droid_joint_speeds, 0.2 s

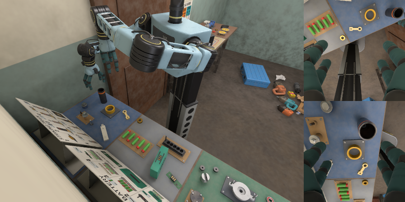R joints 41 46 -44 106 -120 104 21, 458 -231 1069, 0 0 -100, -92 -39 0, 86, tips 19 -53 132, 19 50 133, -19 50 133, -19 -50 133. L joints 107 8 -86 93 -73 96 -5, 384 -51 1276, 0 0 -100, -3 -100 0, 88, tips 19 53 132, 19 -51 133, -19 -51 133, -19 51 133. Torso joints 886. Base. Camera 537 637 1675, -36 -63 -69, -88 48 2

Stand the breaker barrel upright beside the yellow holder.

[-0.10, 0.05, 0.05, 0.05, -0.01, -0.03, 0.27, 0.22, 0.000, 0.025, 0.002, 0.000, -0.032, 0.004, 0.000, -0.036, 0.004, 0.000, 0.036, 0.004, -0.20, 0.20, -0.17, 0.47, -0.21, -0.25, 0.11, 0.18, 0.000, -0.013, 0.004, 0.000, 0.015, 0.002, 0.000, 0.015, 0.002, 0.000, -0.015, 0.002, 0.000, 0.000, 0.000, 0.00]
